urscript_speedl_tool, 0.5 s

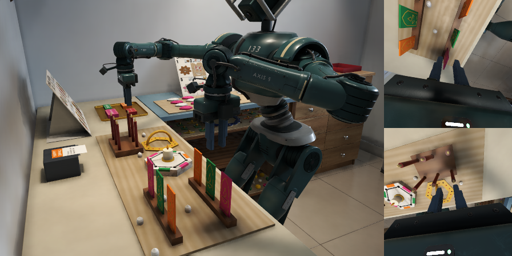R -267 322 1219, 0 100 0, -41 0 91, 25. L 58 303 723, -1 100 1, 85 1 52, 26. Base. Camera 1294, 0 34 94, 100 1 0

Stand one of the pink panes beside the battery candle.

speedl(in_tool([0.000, 0.000, 0.000, 0.00, 0.00, 0.00]), a=5) # right
rq_move(196) # right
speedl(in_tool([-0.073, -0.001, 0.089, -0.02, -0.02, 0.22]), a=5) # left
rq_move(196) # left
set_base([0.000, 0.000, 0.000])
